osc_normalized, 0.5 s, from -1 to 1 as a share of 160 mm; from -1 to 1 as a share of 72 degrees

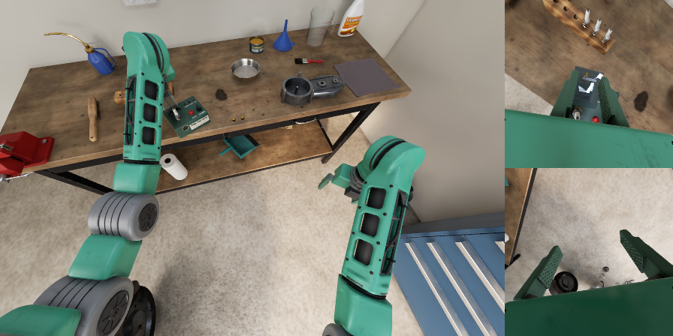R 526 -161 949, 0 0 -100, 0 -100 0, 104. L 582 570 1060, 27 57 -77, 90 -43 0, 35. Camera 255 27 1497, 38 18 -91, 44 -90 0

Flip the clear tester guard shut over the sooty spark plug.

[0.000, 0.000, 0.000, 0.000, 0.000, 0.000, -1.00, 0.007, 0.014, -0.007, -0.011, 0.005, -0.007, 0.62]
